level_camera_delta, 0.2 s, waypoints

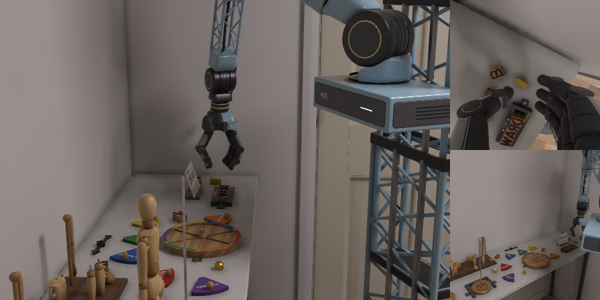R -25 566 2076, -3 100 7, 95 1 30, 44, tips 0 -35 176, 30 32 178, 0 33 178, -30 33 178. Camera 647, 0 25 97, 100 1 0

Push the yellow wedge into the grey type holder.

R493500501503541500500t500500500i500500500m500500500r500501501
